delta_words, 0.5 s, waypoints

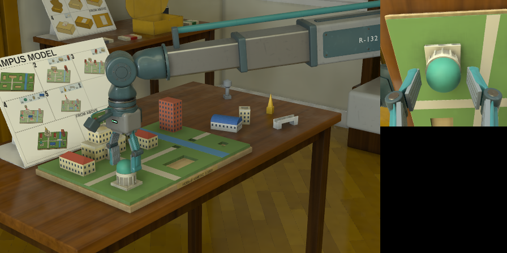R -154 566 1359, 1 100 1, -76 0 64, 58. Base. Camera 646, 0 33 94, 100 0 0

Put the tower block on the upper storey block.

R right 25 up 38 away 38 tipleft 1 open 4
